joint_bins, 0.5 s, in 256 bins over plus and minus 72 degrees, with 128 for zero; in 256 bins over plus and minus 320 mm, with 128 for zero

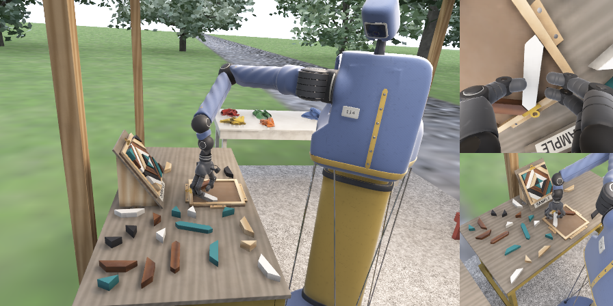R joints 93 114 -125 125 -63 -19 102, 242 -664 886, 1 1 -100, 100 -9 1, 32, tips 0 -28 159, 15 26 160, -15 26 160. Torso joints 862. Base. Camera 1479 119 1659, -83 -44 -35, -49 87 6

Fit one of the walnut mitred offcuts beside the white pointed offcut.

130 105 128 123 128 131 105 55 128 128 128 128 128 128 128 128 128 128 128 128 128
